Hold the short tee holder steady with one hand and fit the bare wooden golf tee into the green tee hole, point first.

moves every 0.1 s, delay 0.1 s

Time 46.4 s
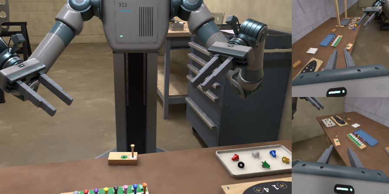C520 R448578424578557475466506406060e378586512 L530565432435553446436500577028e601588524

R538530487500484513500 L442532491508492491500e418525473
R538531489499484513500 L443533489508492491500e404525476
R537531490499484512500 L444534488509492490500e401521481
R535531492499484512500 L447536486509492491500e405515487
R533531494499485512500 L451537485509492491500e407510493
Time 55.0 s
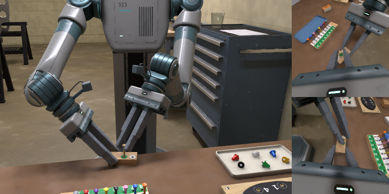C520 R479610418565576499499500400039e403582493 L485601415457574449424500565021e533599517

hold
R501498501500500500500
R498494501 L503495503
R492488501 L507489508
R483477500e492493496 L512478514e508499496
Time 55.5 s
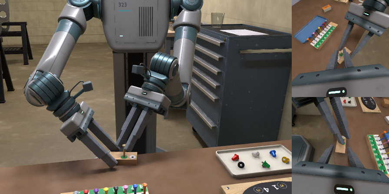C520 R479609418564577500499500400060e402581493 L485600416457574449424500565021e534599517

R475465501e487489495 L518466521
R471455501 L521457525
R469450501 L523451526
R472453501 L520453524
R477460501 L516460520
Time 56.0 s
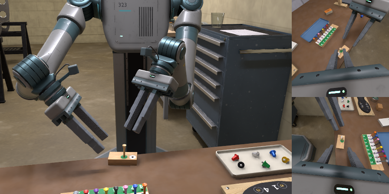C520 R469595418564577499499500400060e395575491 L492586424457574448424500564021e537597514

R485471501 L512472514
R492483501 L507484508
hold
hold
hold
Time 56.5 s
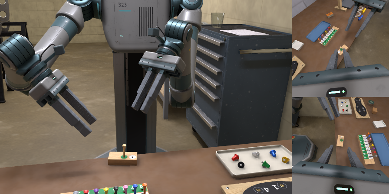C520 R463586418564577500499500400060e392572489 L496577428457574449424500565021e537595511

hold
hold
hold
hold
hold
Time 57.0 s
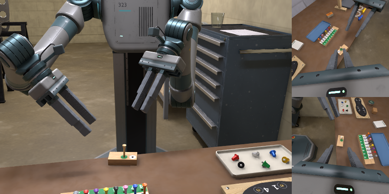C520 R463585418564577500499500400060e392572489 L496577428457574449424500565021e537595511

hold
hold
hold
hold
hold
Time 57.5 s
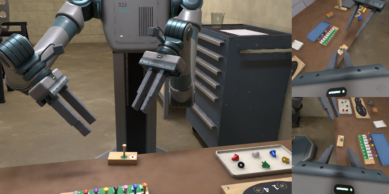C520 R463585418564577500499500400060e392572489 L496577428457574449424500565021e537595511

done
